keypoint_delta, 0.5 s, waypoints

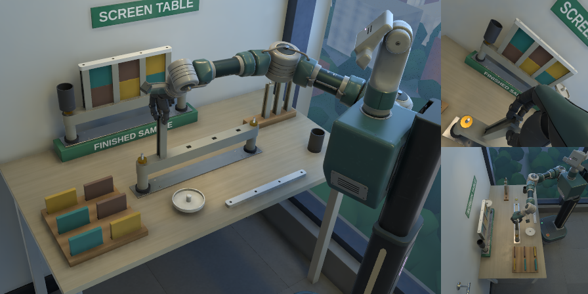R -125 808 1260, -1 100 1, -52 -1 85, 21, tips 10 27 123, 24 55 122, 0 72 126, -10 43 57, -22 41 51. Base. Camera 1073, 4 58 81, 100 -7 0

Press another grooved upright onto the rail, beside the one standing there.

R551463557507500487488499518t504493501i499519503m506502499r500498507l501498506 B500500499
